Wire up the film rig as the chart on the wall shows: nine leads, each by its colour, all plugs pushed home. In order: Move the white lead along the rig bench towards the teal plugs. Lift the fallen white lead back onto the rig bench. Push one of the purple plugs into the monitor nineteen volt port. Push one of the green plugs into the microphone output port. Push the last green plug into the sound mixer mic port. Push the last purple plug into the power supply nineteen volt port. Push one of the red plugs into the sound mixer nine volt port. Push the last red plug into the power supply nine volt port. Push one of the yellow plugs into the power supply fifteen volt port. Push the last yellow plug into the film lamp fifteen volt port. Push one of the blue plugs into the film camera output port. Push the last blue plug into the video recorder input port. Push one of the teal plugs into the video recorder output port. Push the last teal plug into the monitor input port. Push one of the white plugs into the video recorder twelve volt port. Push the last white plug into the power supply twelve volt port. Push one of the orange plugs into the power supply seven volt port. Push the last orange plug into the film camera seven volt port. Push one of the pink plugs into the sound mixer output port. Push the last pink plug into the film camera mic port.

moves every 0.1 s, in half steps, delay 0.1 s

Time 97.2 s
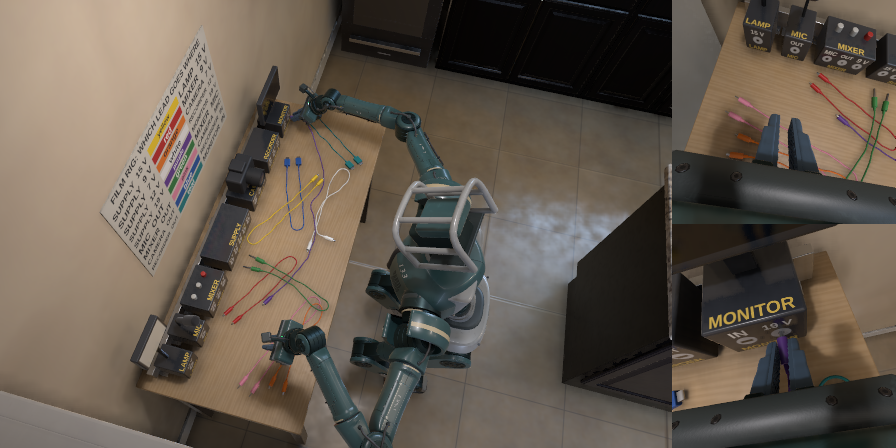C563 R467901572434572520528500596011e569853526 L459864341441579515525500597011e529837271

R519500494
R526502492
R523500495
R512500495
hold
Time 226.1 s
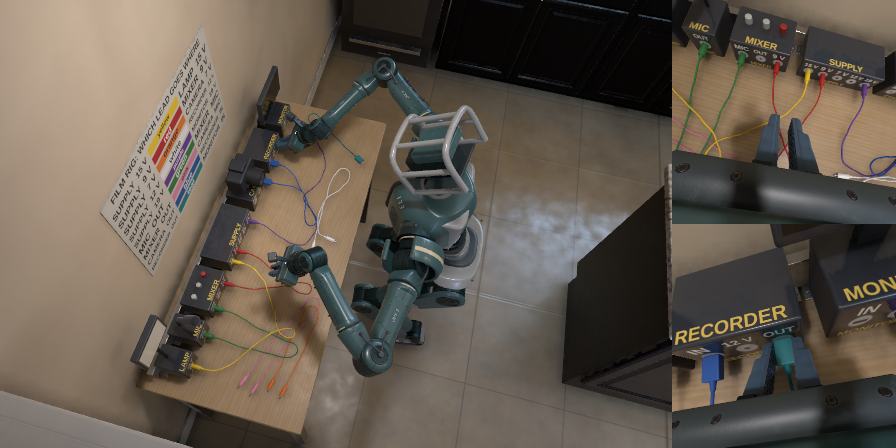C563 R457902540432571520528500596021e550836572 L460863396442580516525500597012e531834325

R503498499500500500500
R504498499
hold
hold
R503498497500500500513
hold
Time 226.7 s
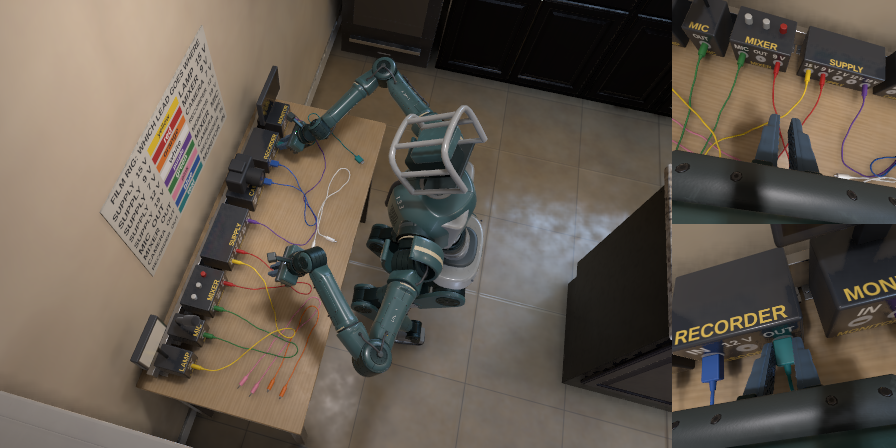C563 R457902540432571520528500596021e550836572 L460864396442580515525500597012e531834325

R504498499
hold
R511490497
R528472490
R546458488500490500500
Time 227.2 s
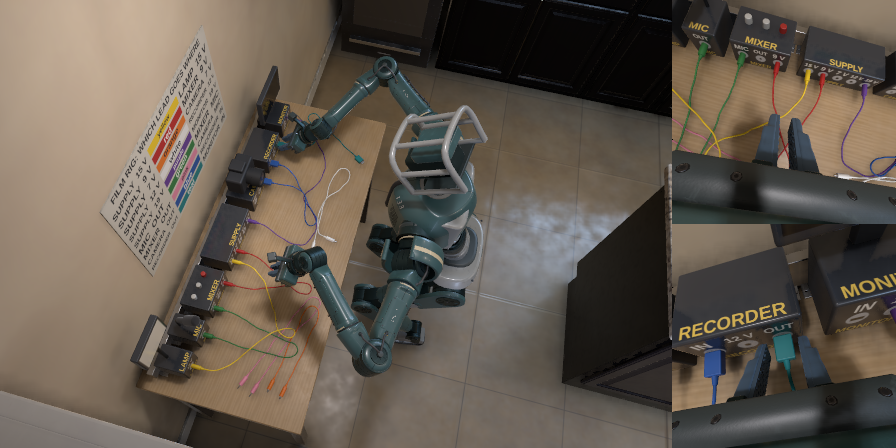C563 R459900540432571520528500596034e551836572 L460864396442580516525500597012e532834325

R557456485500478500500e564480529
R557464487500468500500e574482531
R545480490500462500500
R535492495500462500531
R531498495501462498500
